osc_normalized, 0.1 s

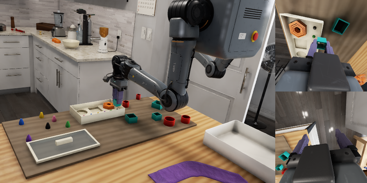R 567 -378 184, 20 -5 -98, 0 -100 5, 94. L 378 280 114, -1 0 -100, -100 2 1, 29. Base. Camera -602 975 608, 72 -61 -34, -61 -78 11

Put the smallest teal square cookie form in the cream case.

[0.000, 0.000, 0.000, 0.000, 0.000, 0.000, -1.00, 0.117, 0.086, -0.001, 0.000, 0.000, 0.000, 0.48, 0.000, 0.000, 0.000]
